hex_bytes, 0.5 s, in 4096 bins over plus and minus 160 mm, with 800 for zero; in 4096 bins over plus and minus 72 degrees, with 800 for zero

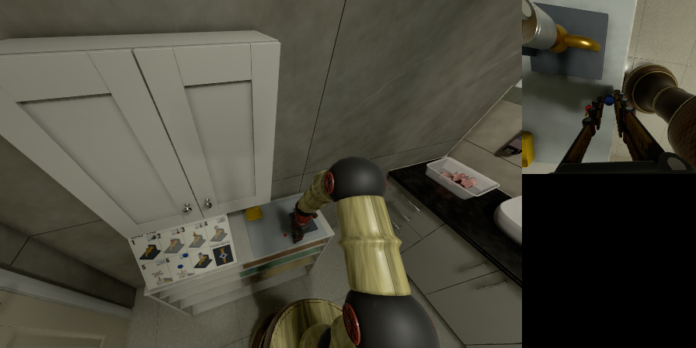R 190 909 431, -1 100 -1, 45 0 -89, 21. Camera 962, 0 70 71, 100 0 0

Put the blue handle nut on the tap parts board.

8088008B9800800800FFF
